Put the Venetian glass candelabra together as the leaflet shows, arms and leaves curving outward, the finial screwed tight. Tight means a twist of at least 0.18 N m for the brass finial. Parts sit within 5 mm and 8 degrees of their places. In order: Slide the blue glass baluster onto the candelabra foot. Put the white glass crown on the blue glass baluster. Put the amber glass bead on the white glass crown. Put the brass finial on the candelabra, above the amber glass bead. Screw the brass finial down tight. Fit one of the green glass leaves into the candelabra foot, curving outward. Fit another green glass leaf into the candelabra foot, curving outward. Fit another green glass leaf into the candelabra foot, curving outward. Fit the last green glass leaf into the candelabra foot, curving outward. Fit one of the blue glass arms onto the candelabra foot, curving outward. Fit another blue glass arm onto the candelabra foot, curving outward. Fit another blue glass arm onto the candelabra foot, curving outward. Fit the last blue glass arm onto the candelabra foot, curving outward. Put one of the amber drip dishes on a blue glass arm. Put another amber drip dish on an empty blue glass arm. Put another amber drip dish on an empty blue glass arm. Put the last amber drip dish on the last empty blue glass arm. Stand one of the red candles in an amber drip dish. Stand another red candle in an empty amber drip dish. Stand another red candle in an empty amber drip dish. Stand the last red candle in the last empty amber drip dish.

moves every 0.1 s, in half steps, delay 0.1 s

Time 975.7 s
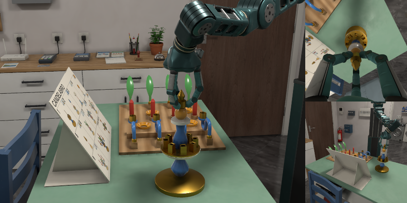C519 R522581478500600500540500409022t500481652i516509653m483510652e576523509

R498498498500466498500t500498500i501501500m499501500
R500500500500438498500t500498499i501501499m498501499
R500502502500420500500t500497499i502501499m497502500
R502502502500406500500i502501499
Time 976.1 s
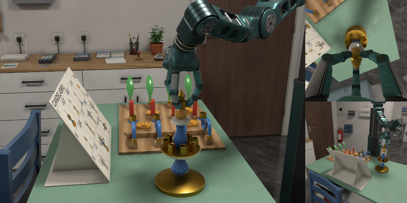C519 R522580478501600500565499424027t500478652i518511653m481511652e578531511

R502500500500392500500t500499500
R500500502500386500500i502501500
R498500502498384502500t500500501
R498500502498384500500
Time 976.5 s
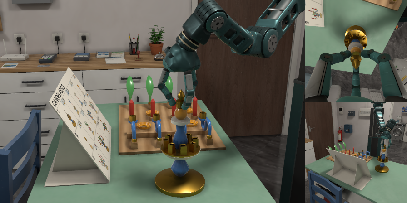C519 R522580478501600500599499490031t500476652i520512652m479512652e583546517

R498500502500394500500t500499500
R498500502500434500500t500499500
hold
hold
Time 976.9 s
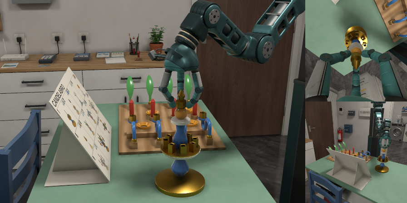C519 R522580478500600500588500548032t500475652i521512652m479512652e583552524

hold
Rt500503500i498499500m503498500
R500500500500502500500t500505500i496498500m504498500
Rm504498500
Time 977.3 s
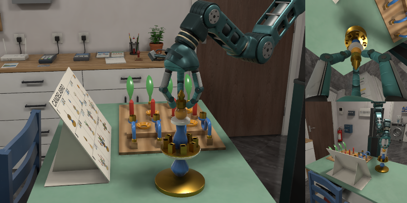C519 R522580478500600500588500548030t500477652i521512652m480512652e583552524

R500500500500502500500t500505500i496498500m504497500
R502500500500504500500t500499500i496498500m501500500
R502500500500510500500t500499500i496498500
R502500500500546500500t500504499i497498499m505497498
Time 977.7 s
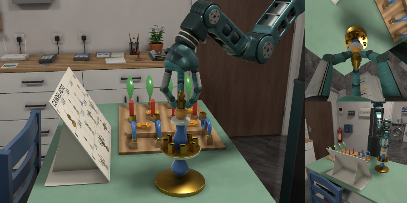C519 R522580478500600500589500545025t500479653i517510653m482510653e583552524

R500500500500588500500t500509497i492495496m510494496
R500500498500612500500t500510496i491495494m512493494
R500500498502616500500t500510496i489494494m513493494
R500500498502616500500t500511495i488493493m514492492
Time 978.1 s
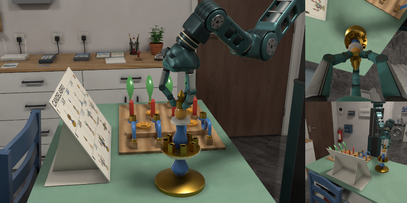C519 R522581478501600499599499487022t500481652i516509652m483510653e584549520

R500498498502612502500t500512495i486492493m516491492
R498498498502598502500t500513494i484491492m517490491
R498498498500584500500
R498498498500574500500m517491491
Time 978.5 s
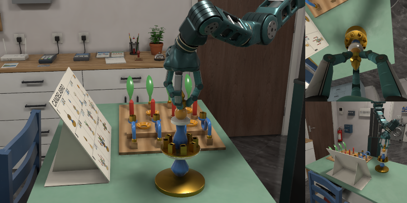C519 R522581478500600500564500424021t500481652i516509652m483510652e580535512

R498498500500550500500m517491491
hold
hold
hold
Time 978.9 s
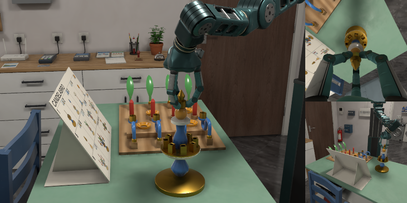C519 R522581478500600500540500408021t500481652i516509652m483510652e576523509

Rt500507497i491495496m510495496
R498498500500498500500t500501500i499500500m501499500
Rt500499500i501500500m499500500
R498500500500492500500t500498500i501501500m499501500
R498500500500466500500t500498499i501501499m498501499
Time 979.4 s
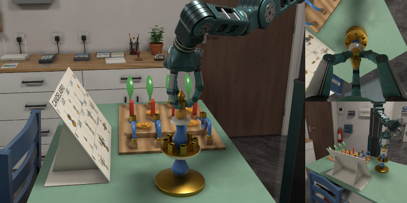C519 R522580478500600500541500409025t500479653i518510653m482510653e576523509

R500502500500438500500t500497499i501501499m498501499
R500502502500420500500t500497500i502501499m497502500
R500500502500406500500
R500500502500392500500i502501500
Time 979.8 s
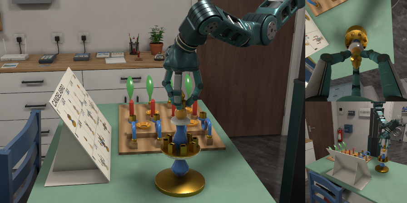C519 R522581478500600500576500436030t500476652i519511652m480512652e580536512

R500500502500386500500
R500500502500384500500
R500500502500384500500
R498500502500394500500
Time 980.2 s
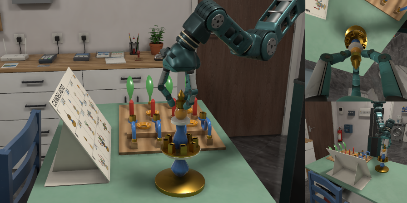C519 R522580478501600500599499511032t500476652i521512652m479512653e584549519

R498500500498436502500i501500500
R500500500498476500500
hold
R500500500
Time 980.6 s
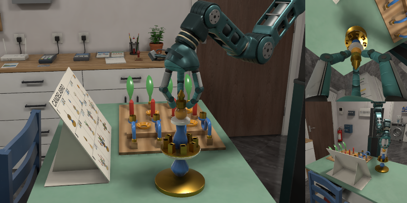C519 R522580478500600500588500548032t500476652i521512652m479512653e583552524

Rt500503500i498499500m503498500
Rt500505500i496498500m505497500
R500500502500502500500t500505500
Rt500505500i496498500m505497500
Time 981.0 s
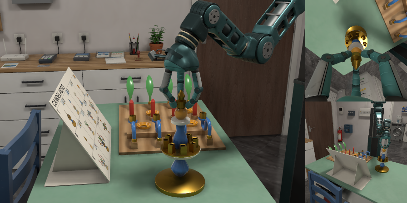C519 R522580478500600500588500548027t500479653i519511652m482511653e583552524

R502500500500502500500t500501500i496498501m501500500
R500500500500504500500t500500499i496498500
R500500500500514500500t500505498i496497498m507496497
R500502500500550500500t500510496i490494494m513493494
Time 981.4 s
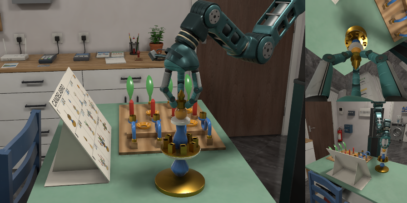C519 R522580478500600500589500545024t500479653i517510653m482510653e583552524

R502502500500590500500t500511496i490494494m514492493
R502500500502612500500i490494494
R502500498502616500500t500511495i489494494m515491492
R500500498502616500500t500512495i487493493m517490491
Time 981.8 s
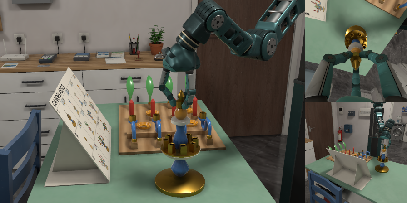C519 R522581478500600500599499485022t500481652i516509652m483510653e584549519

R500500498500612500500t500513494i485492492m518489490
R500498500502596500500
R500498498502582500500
R498500498502572500500m518489490
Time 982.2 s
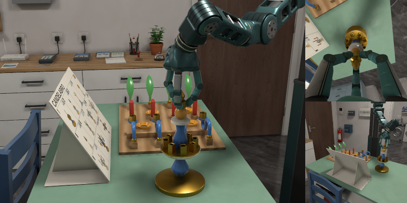C519 R522581478500600500563500422021t500482652i516509652m483510653e580535512

R498498500500546500500
hold
hold
hold
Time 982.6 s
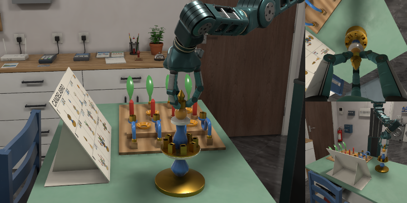C519 R522581478500600500540500408021t500482652i516509652m483510653e576523509

Rt500506497i492496496m509495496
Rt500499500i499500500m501500500
R498498500500498500500i501500500m499500500
R498500500500492500500t500499500i501501500m499501500
R500500500500466500500t500498500i501501500m498501500
R500500500500438500500t500497499i502501499m498501499
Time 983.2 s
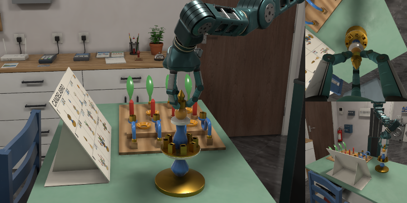C519 R522580478500600500544500410026t500480652i519511653m482511653e576523509

R502502500500420500500t500496500i502501499m497502500
R502502500500406500500t500498500
R502502502500392500500m498501500
R501500504500386500500t500499500
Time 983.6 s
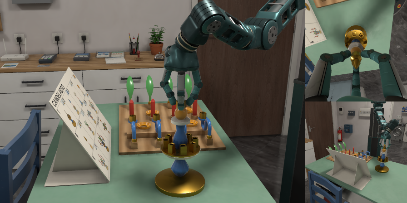C519 R522581478500600500587500451031t500476652i520512652m479512653e581539513

R498500502500384500500
R498500502500384500500i501500501
R498500502498394500500
R498500500498434500500
